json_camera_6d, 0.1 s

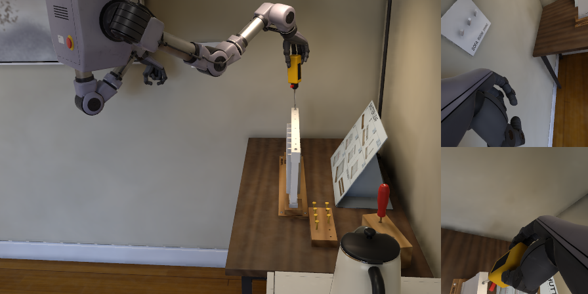R 279 -328 1931, 5 93 37, 56 -34 75, 35, tips 15 22 124, 23 72 125, 5 72 125, -13 73 121, -32 67 109. L -288 -267 2147, -10 94 34, -80 13 -58, 9, tips 15 -29 108, 22 -63 109, 5 -43 74, -11 -40 66, -27 -37 60. Base. Camera 853, -3 -93 -37
{"right": {"position": [0.279, -0.328, 1.931], "rotation": [-0.824, -0.174, 0.539, 0.564, -0.336, 0.754], "gripper": 0.035, "thumb": [0.015, 0.022, 0.124], "index": [0.023, 0.072, 0.125], "middle": [0.005, 0.072, 0.125], "ring": [-0.013, 0.073, 0.121], "little": [-0.032, 0.067, 0.109]}, "left": {"position": [-0.288, -0.267, 2.147], "rotation": [0.589, 0.330, -0.738, -0.803, 0.131, -0.582], "gripper": 0.009, "thumb": [0.015, -0.029, 0.108], "index": [0.022, -0.063, 0.109], "middle": [0.005, -0.043, 0.074], "ring": [-0.011, -0.040, 0.066], "little": [-0.027, -0.037, 0.060]}, "base": [0.000, 0.000, 0.000]}

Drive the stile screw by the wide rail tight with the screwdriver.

{"right": {"position": [0.277, -0.320, 1.933], "rotation": [-0.824, -0.179, 0.538, 0.565, -0.329, 0.757], "gripper": 0.020, "thumb": [0.020, 0.069, 0.102], "index": [0.021, 0.045, 0.116], "middle": [0.005, 0.056, 0.120], "ring": [-0.014, 0.067, 0.120], "little": [-0.033, 0.066, 0.109]}, "left": {"position": [-0.289, -0.266, 2.147], "rotation": [0.589, 0.330, -0.738, -0.802, 0.130, -0.582], "gripper": 0.009, "thumb": [0.015, -0.029, 0.108], "index": [0.022, -0.063, 0.109], "middle": [0.005, -0.043, 0.073], "ring": [-0.011, -0.040, 0.065], "little": [-0.027, -0.037, 0.059]}, "base": [0.000, 0.000, 0.000]}
